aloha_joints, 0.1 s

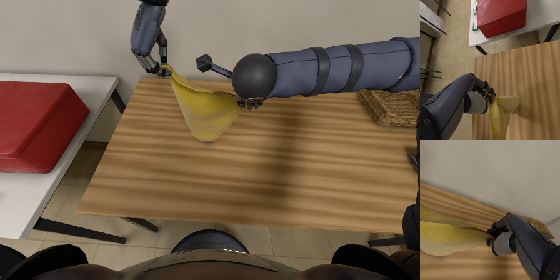R joints 101 32 -96 124 57 -100 118, 497 -93 232, 15 6 -99, 89 -44 11, 0, tips 13 47 121, 21 56 126, 3 54 125, -12 49 122, -27 51 109. L joints 135 16 -128 83 133 -93 165, 528 112 338, 19 -35 -92, 43 -81 39, 0, tips 15 -54 119, 24 -59 126, 3 -56 125, -13 -51 122, -27 -54 109. Torso joints 682. Base. Head 0 55. Camera 123 0 583, 57 0 -82, 0 -100 0
[2.362, 0.287, -2.227, 1.450, 2.315, -1.617, 2.887, 0.00, 0.015, -0.054, 0.119, 0.024, -0.059, 0.126, 0.003, -0.056, 0.125, -0.013, -0.051, 0.122, -0.027, -0.054, 0.109, 1.765, 0.556, -1.671, 2.168, 0.987, -1.741, 2.066, 0.00, 0.013, 0.047, 0.121, 0.021, 0.056, 0.126, 0.003, 0.054, 0.125, -0.012, 0.049, 0.122, -0.027, 0.051, 0.109, 0.682, 0.000, 0.000, 0.000, -0.002, 0.960]

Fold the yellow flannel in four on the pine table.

[2.365, 0.333, -2.225, 1.514, 2.296, -1.574, 2.880, 0.00, 0.021, -0.077, 0.103, 0.019, -0.034, 0.115, 0.005, -0.047, 0.120, -0.013, -0.051, 0.122, -0.027, -0.054, 0.109, 1.809, 0.565, -1.653, 2.134, 1.056, -1.740, 1.921, 0.00, 0.020, 0.076, 0.102, 0.020, 0.032, 0.115, 0.005, 0.044, 0.120, -0.012, 0.049, 0.122, -0.027, 0.051, 0.109, 0.682, 0.000, 0.000, -0.001, -0.002, 0.957]
